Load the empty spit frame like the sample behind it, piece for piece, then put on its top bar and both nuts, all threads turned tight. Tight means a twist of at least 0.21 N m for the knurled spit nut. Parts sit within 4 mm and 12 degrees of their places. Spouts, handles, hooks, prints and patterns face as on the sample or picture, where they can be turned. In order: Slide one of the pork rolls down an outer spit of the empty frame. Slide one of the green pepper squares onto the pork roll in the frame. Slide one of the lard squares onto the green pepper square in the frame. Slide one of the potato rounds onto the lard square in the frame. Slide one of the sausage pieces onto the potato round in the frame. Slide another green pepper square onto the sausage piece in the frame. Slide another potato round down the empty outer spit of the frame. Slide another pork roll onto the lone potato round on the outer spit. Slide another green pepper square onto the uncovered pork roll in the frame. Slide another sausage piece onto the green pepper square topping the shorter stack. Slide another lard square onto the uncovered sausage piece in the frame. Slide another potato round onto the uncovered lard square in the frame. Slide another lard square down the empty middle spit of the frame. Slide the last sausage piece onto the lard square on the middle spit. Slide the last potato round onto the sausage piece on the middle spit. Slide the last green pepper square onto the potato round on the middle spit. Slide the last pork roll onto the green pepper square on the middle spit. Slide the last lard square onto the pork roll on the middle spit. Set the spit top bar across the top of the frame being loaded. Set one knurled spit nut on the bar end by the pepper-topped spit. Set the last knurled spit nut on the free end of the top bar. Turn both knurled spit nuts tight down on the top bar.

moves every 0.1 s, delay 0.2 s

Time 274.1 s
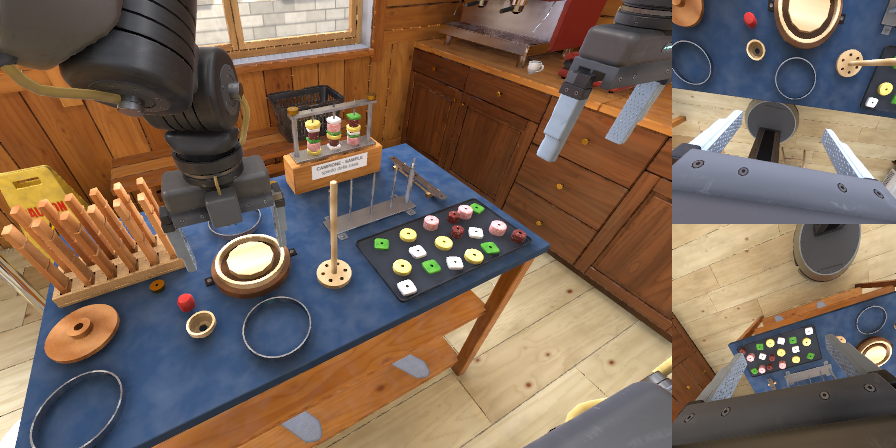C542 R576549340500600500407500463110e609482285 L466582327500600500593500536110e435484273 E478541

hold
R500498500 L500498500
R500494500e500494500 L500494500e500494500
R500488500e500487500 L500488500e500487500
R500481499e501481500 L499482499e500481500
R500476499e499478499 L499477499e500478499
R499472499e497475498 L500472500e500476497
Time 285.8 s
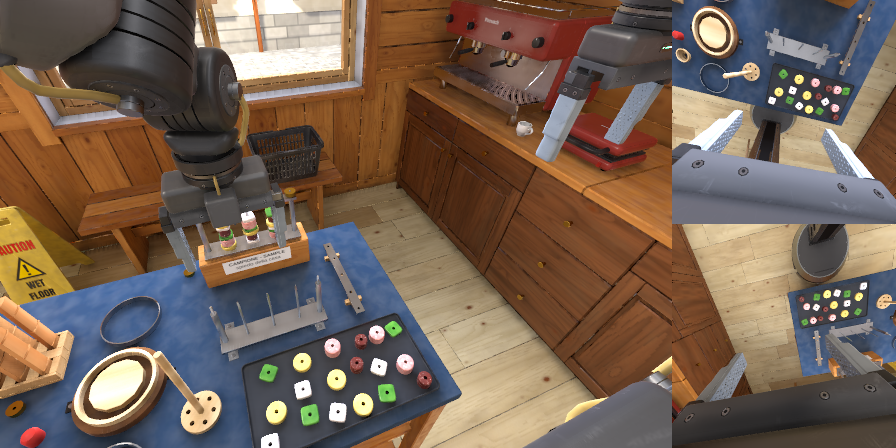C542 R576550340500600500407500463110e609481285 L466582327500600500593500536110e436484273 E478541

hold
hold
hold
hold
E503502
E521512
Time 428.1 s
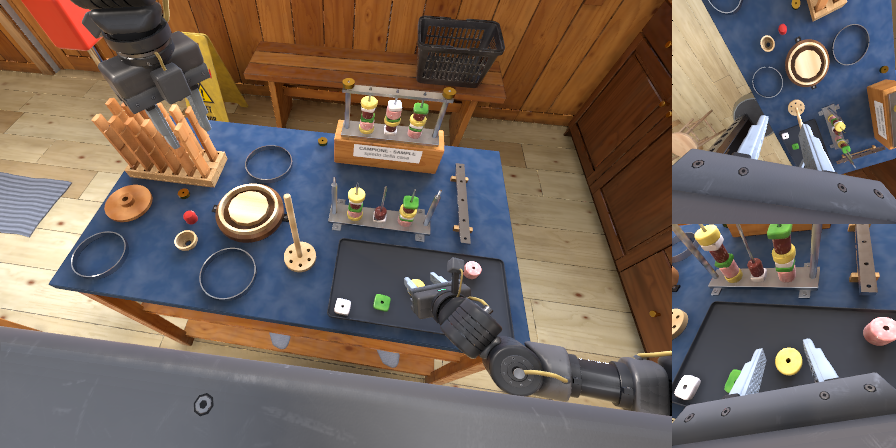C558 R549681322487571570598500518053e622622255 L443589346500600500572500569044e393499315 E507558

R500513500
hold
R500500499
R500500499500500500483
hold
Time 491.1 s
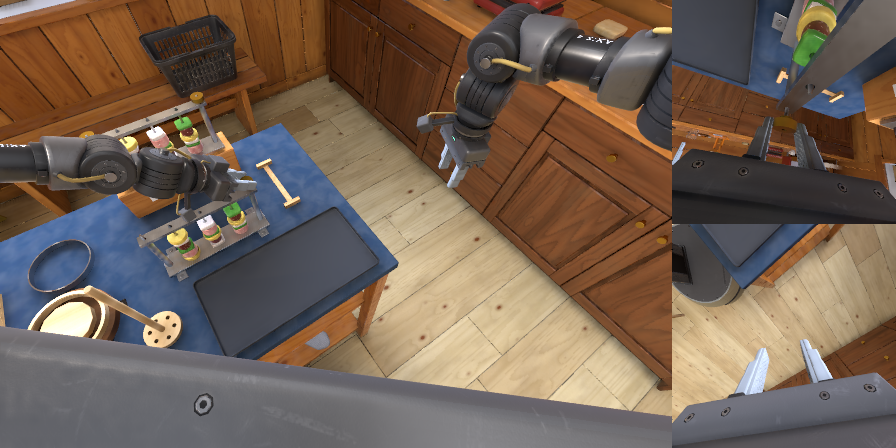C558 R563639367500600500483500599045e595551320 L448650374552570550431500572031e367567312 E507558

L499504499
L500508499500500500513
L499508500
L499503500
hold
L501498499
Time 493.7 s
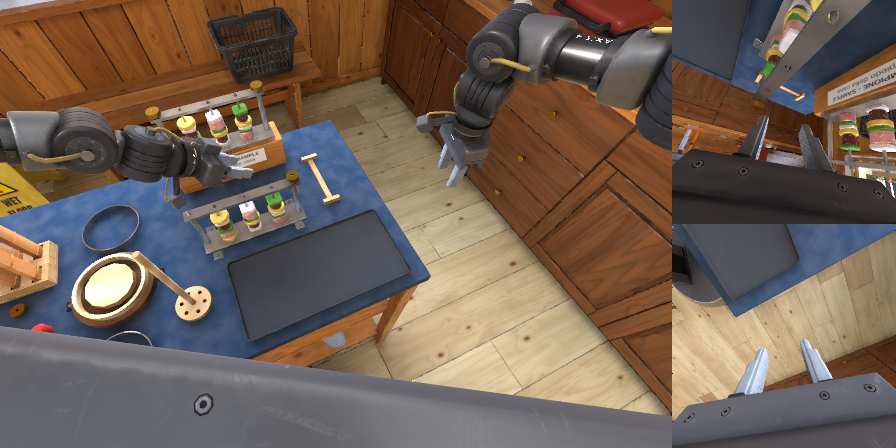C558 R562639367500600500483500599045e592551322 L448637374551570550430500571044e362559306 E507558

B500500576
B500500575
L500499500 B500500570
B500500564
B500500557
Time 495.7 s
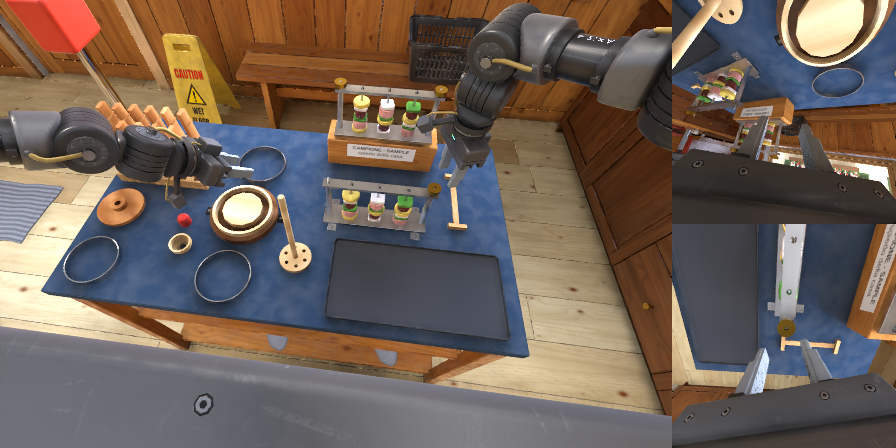C558 R563639367500600500483500599045e595551320 L447638374550570550429500570044e364560310 E507558

L457527512497488502500
L453530513497486502500
L453530514497486502500
L453530514497486503500e500509498
L453531514496486503500e503508502
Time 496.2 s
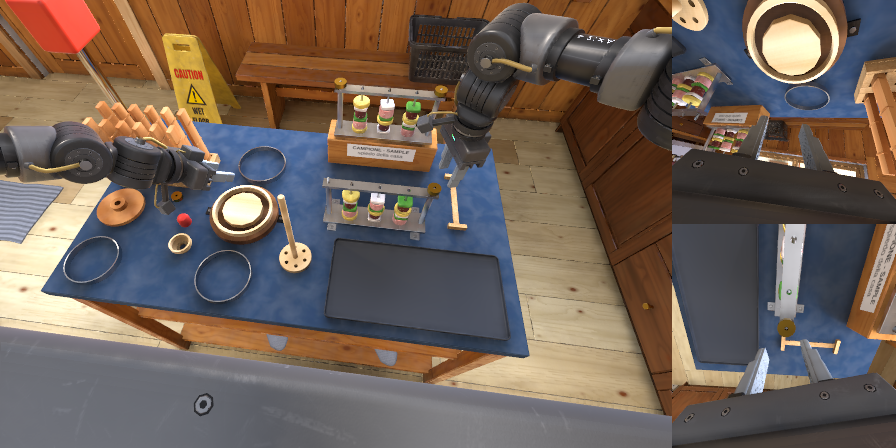C558 R563638367500600500483500599045e595551320 L429650380538574556417501556044e362564306 E507558

L453531513496486502500e504508503
L453530513496486502500
L453529513497486502500
L454529513497486502500
L457527512497487501500
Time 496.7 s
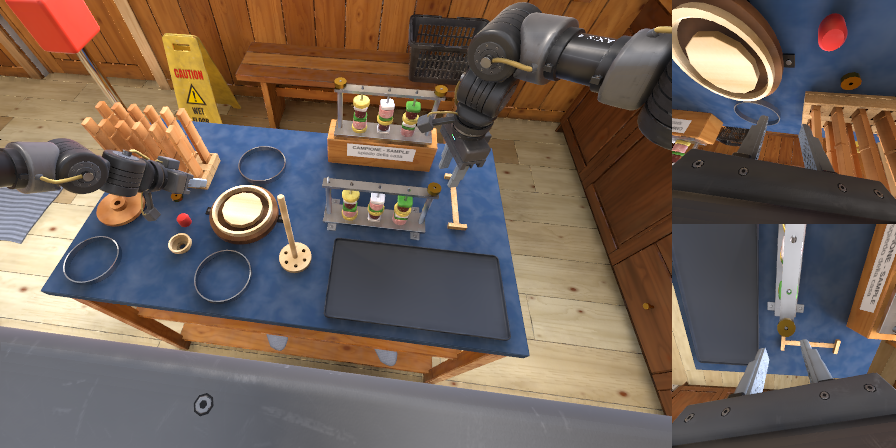C558 R563638367500600500483500599045e595551320 L404666387521579557406500534044e364570308 E507558

L462524511497489501500
L472517507497492501500
L483509504498495501500
L492504502
L498502501500499500500
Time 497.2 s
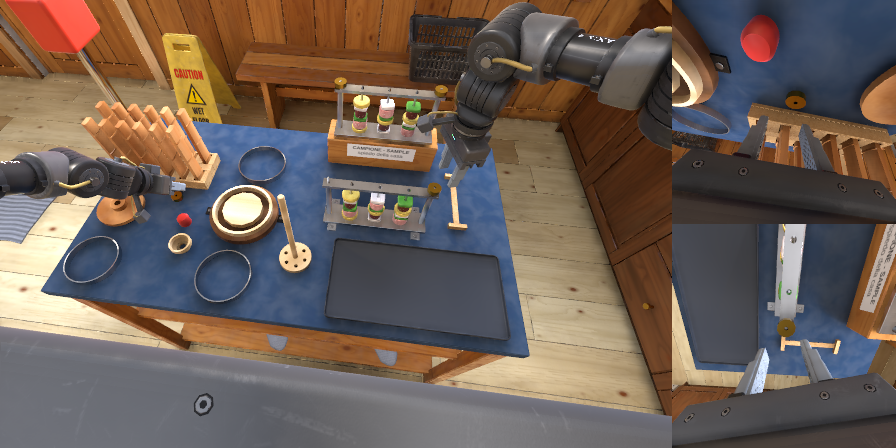C558 R563638367500600500483500599045e595551319 L385678393509583556401500516044e369576310 E507558

hold
L501500500
hold
hold
L501511500
L501522500
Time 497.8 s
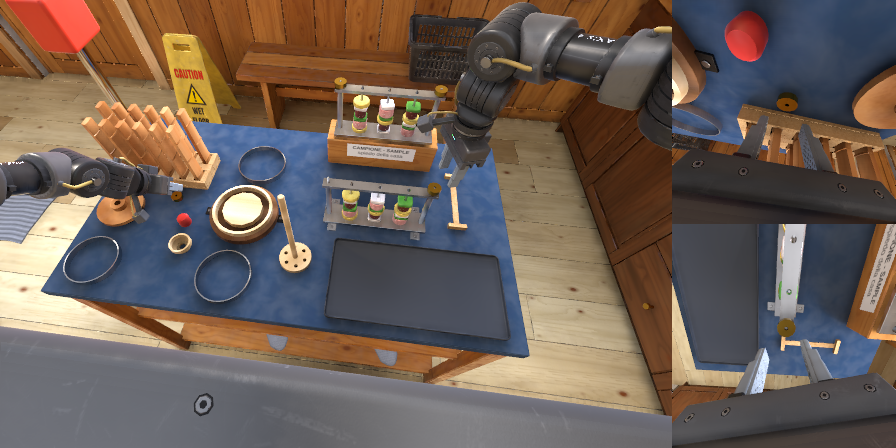C558 R563638367500600500483500599045e595551320 L384679393508583556401500514044e369577311 E507558

L500526500
L500520501
L500512500
hold
hold
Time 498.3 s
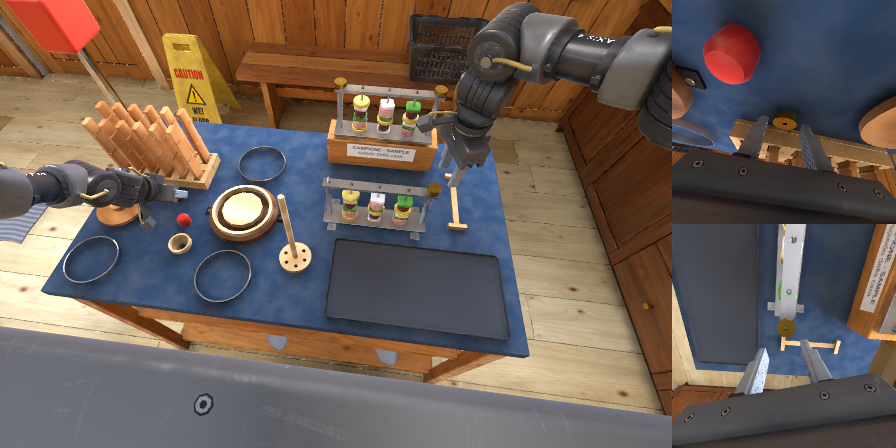C558 R563638367500600500483500599045e595551319 L385688393508583555401500514044e374585312 E507558

L501499499500500501472
hold
hold
hold
R499501500500499500500 L500498500
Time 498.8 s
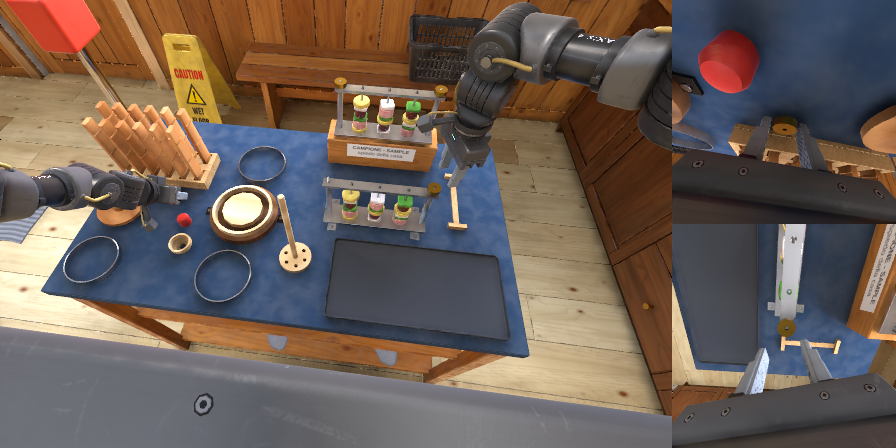C558 R563638367500600500483500599045e595551320 L385689393508583556401499514031e374585312 E507558

R495509501500496500500e493500502 L500489500
R491516502500492500500e488503504 L504479500501501500500
R490516503500491500500e486503504 L520474500500505499500
R492513502500493500500e488501504 L538475498500509499500
R496508502501496500500e493497501 L550477498500512500500
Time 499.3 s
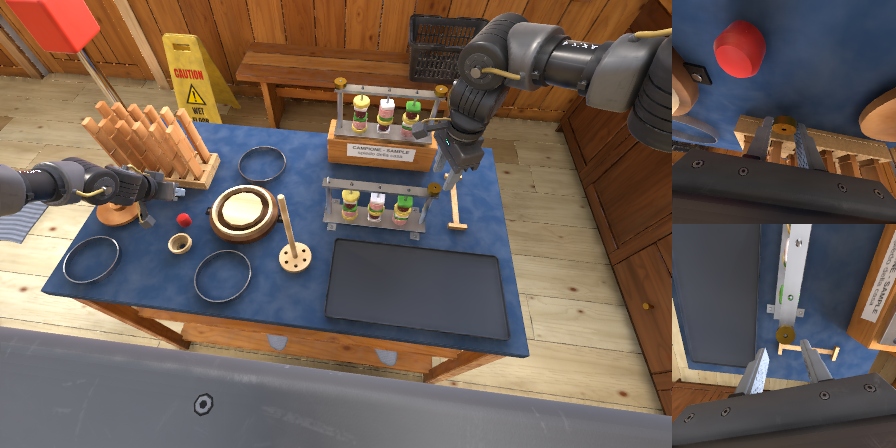C558 R560643368500600500475500597045e591552321 L388682393509582556401500517031e371579311 E507558

L554481498500514500500
R501502500 L556482498500514500500
L556483498500514500500e511489514
L554483498500514500500e514488517
L555483498499514500500e516489517
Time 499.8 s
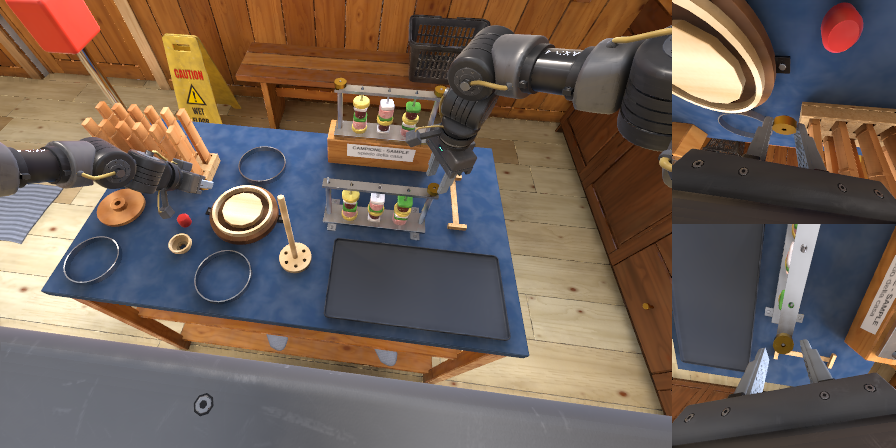C558 R559646368500600500471500596045e589552321 L415672392522582552408499539031e373573316 E507558

R500500499 L554483498499513500500
L554483498500514500500
L555482497500514500500
L555482497500514499500
L555482498500514499500
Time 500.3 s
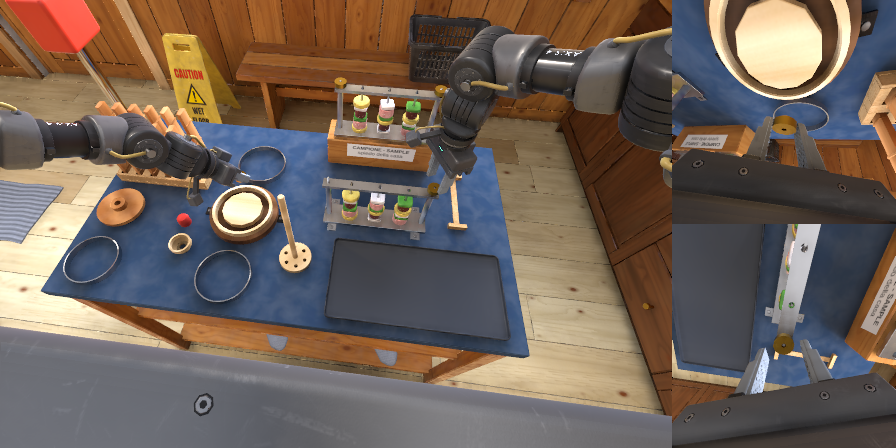C558 R559646368500600500471500596045e589552321 L444663391534583545421499561031e383568325 E507558

L554483498500514500500
L554483498500513500500e532489519
L554483497500513500500
L554482497500514500500
L552483497500513500500
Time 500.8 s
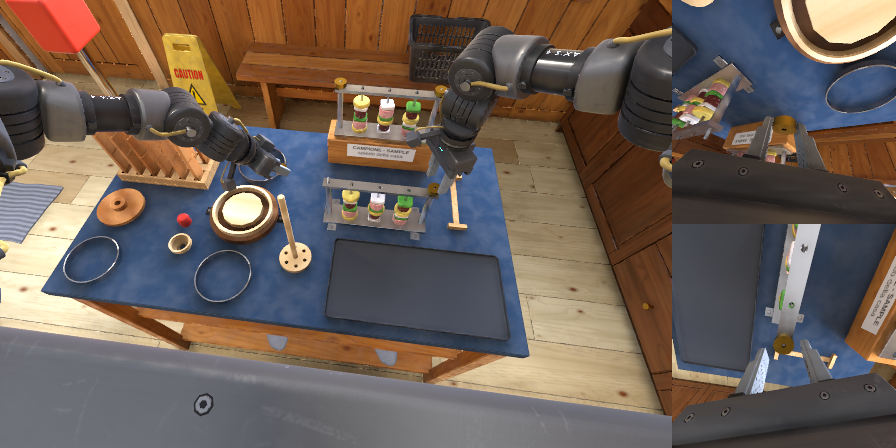C558 R559646368500600500471500596045e589552321 L472654389544582535438500579031e398564334 E507558

L550484498500512500500
L543486498500511500500
L532487499500508500500
L520490499500505500500
L509495499
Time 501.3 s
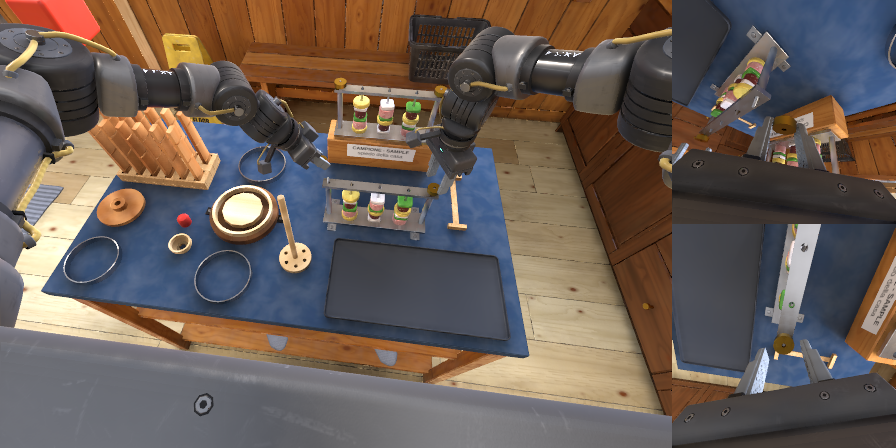C558 R559646368500600500471500596045e589552321 L496646388550583525456500590031e414560339 E507558

L502500499
L499502500
L500502500
hold
hold
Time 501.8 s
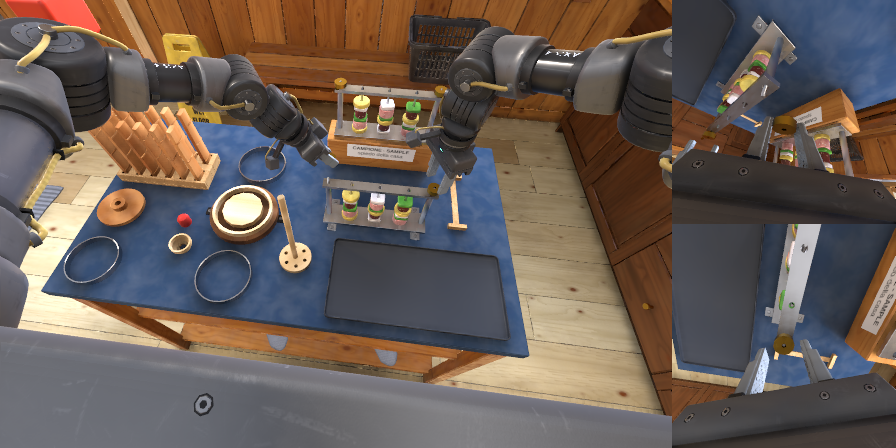C558 R559646368500600500471500596045e589552321 L498646388551583524457500590031e416560340 E507558

hold
hold
L499499491
L498500482
L498500478
L498500479
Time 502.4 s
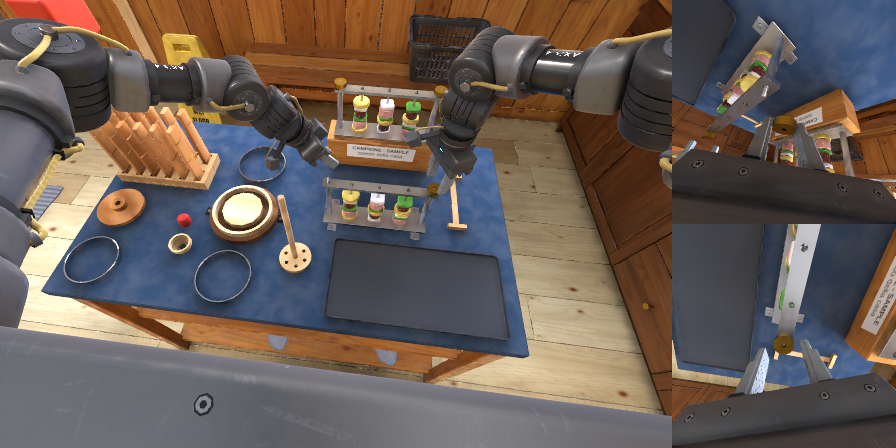C558 R559646368500600500471500596045e589552321 L498646385551583524457500590031e414560339 E507558

L498501484
L499504491
L500505497
L500505500
L500504500
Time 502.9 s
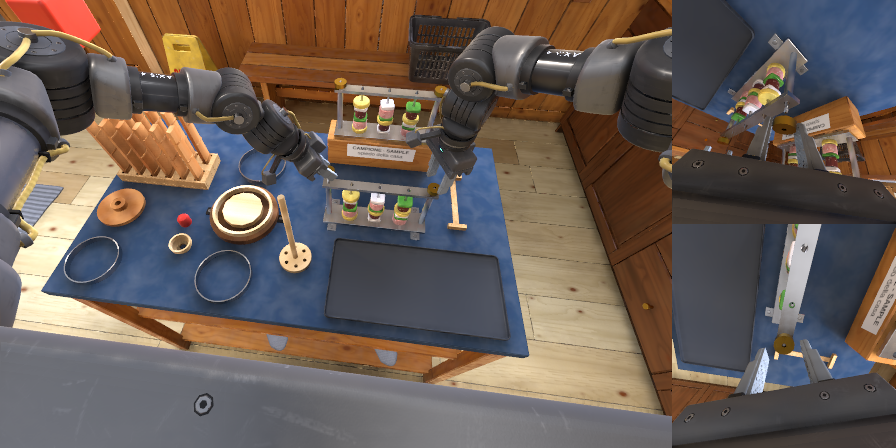C558 R559646368500600500471500596045e589552321 L497647378551583524457500590031e411561339 E507558

L500504499
L500505499
L500505500
hold
hold
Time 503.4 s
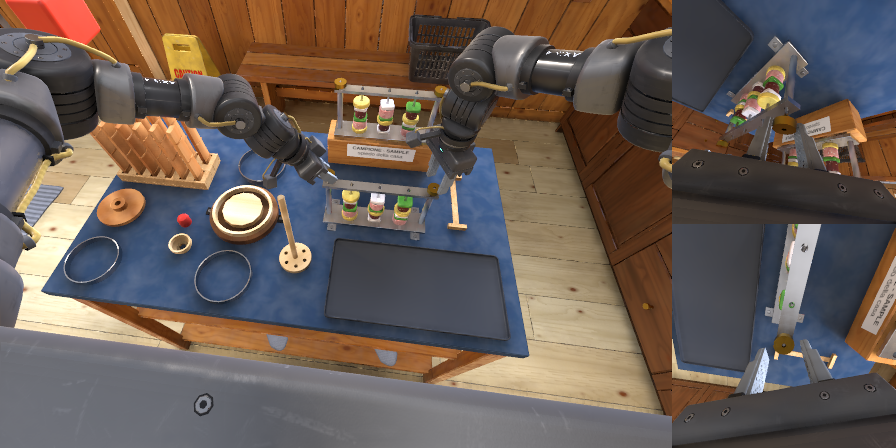C558 R559646368500600500471500596045e589552322 L497650378551583524457500590031e412563339 E507558

hold
hold
R500503500500499500500 L500504500e503500501
R501507500500498500500 L500509500500500500513
R501507500499498500500 L500507500
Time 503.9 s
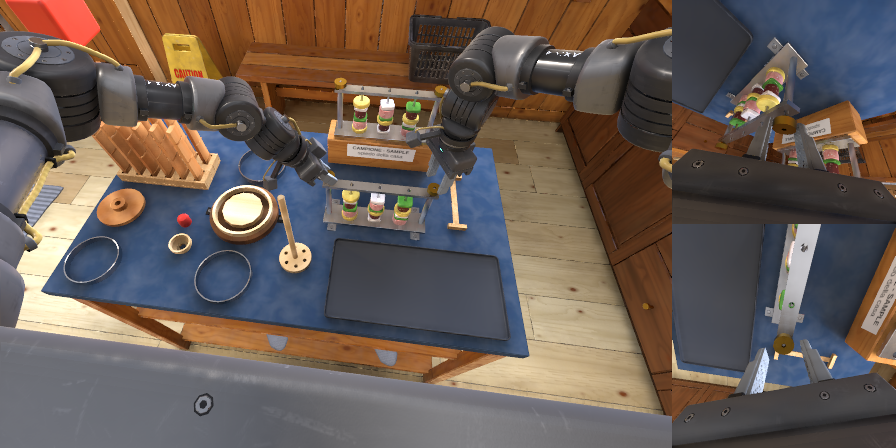C558 R559646368500600500471500596045e589552321 L497650378551583524457500590031e412563339 E507558

hold
hold
R500501500 L500500500500499501500
R500508500501498500500 L500500500498493505500
R501515499500496500500 L499499500494486509500
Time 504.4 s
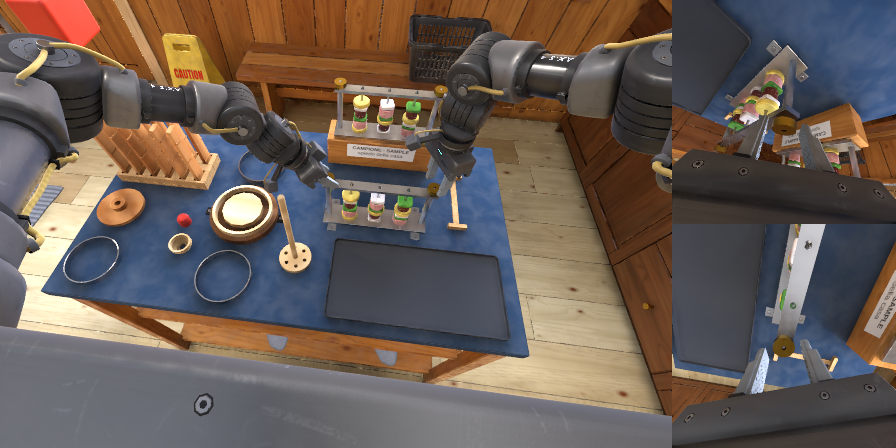C558 R559648368500600499469501595045e588553322 L497653378551583524457500590044e413563339 E507558

R502514499 L499499500490477514500
R501508500 L499500500486471517500
R500503500 L500499500483468517500
L498500499481468516500
L498501498481470514500
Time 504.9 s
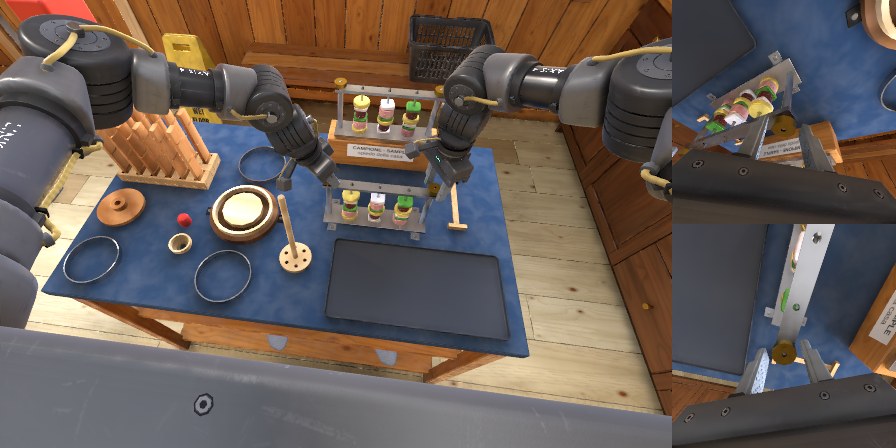C558 R559654368500600499466501594045e587556322 L496653378523595523428501570044e432559342 E507558

L499501498481469510500
L500501498487459505500
L500500498495450501500e514507498
L499500499500445500500e501503501
L498500500501444500500e499501501
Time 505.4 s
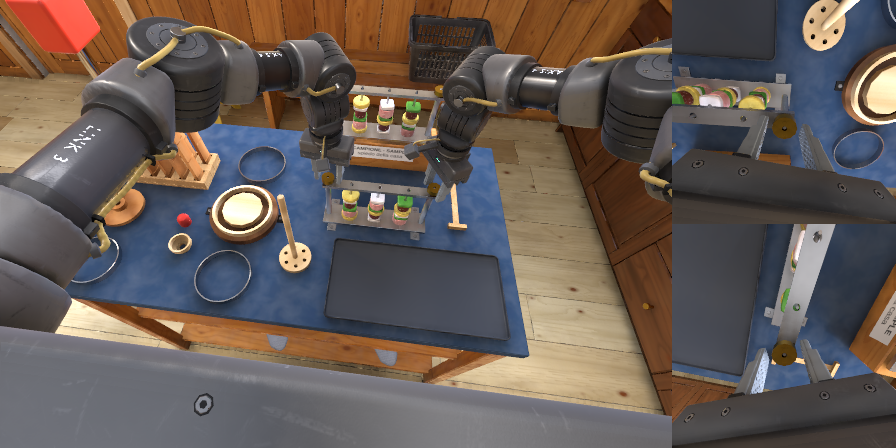C558 R559654368500600499466501594045e587556322 L496653377500600500401500511044e453562340 E507558

L499501500500443500500e501500500
L501500500500443500500e500499499
L501500500500442500500e501500501
L500500500500442500500e501501501
L499500500500443500500e502500501
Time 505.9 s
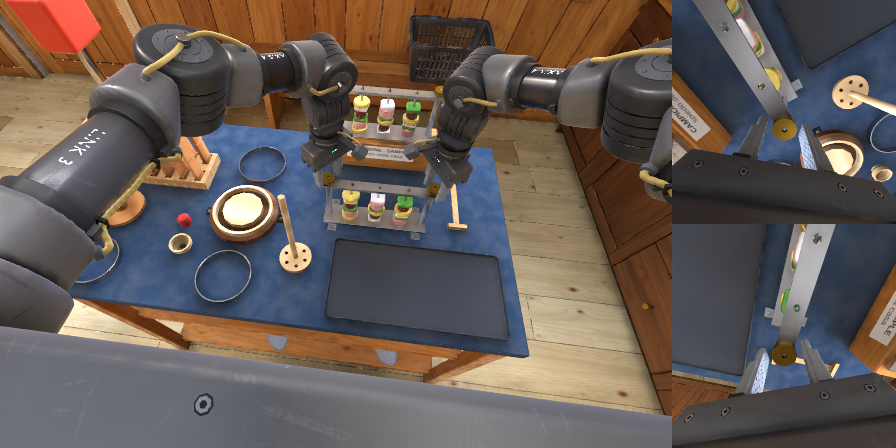C558 R559654368500600499466501594045e587557322 L496653377500600500438500422044e453562340 E507558

L499500499500443500500e500500500
R500500500 L500500499500442500500e500501500
L500501500500443500500e501501500
L501501500500443500500e501500499
L500500500500443500500e501500500
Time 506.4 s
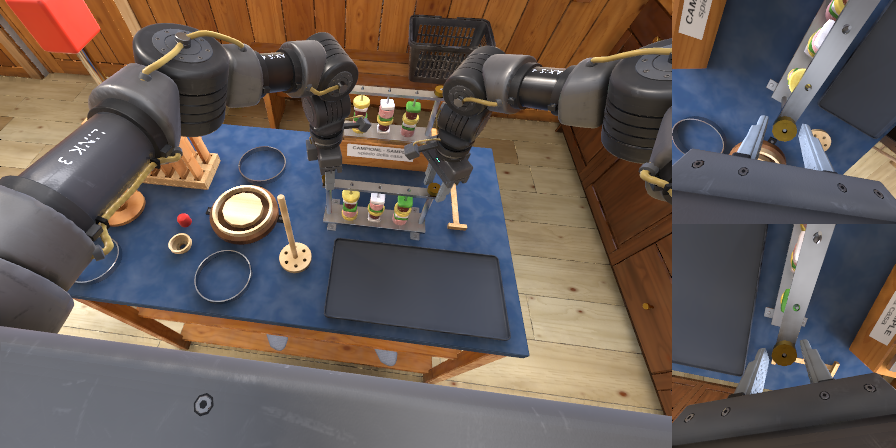C558 R559654368500600499466501594045e588556322 L496653377500600500535500406044e454562340 E507558

L500500499500443500500e499502499
L500500499500442500500e499502499
L500500500500442500500
L500500500500446500472
L500501500500466500500
